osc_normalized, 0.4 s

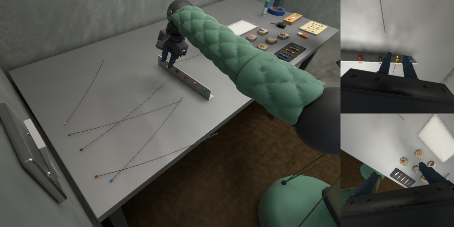R 416 -612 253, 0 0 -100, 0 -100 0, 110. L 853 -402 74, 16 -20 -97, 61 -75 26, 30. Camera 901 302 534, -7 -68 -73, -100 5 5

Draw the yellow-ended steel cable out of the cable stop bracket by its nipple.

[0.000, 0.000, 0.000, 0.000, 0.000, 0.000, -1.00, 0.022, -0.053, -0.149, 0.000, 0.000, 0.000, 0.45]
